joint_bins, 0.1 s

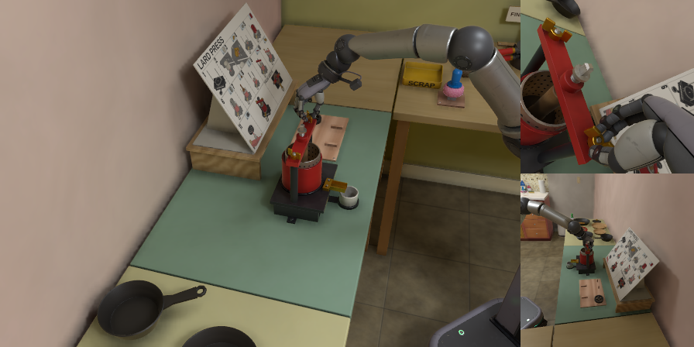R joints 148 17 -61 81 59 -50 -71, 430 -546 210, 1 -1 -100, 95 -31 1, 9, tips 10 28 104, 19 50 105, 5 49 105, -8 36 47. Torso joints 678. Base. Camera 1021 376 943, -33 -69 -65, -88 46 -5

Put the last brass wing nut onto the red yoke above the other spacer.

128 127 128 129 128 129 131 0 129 127 128 128 128 128 128 128 128 128 128 128 128 128 128 128
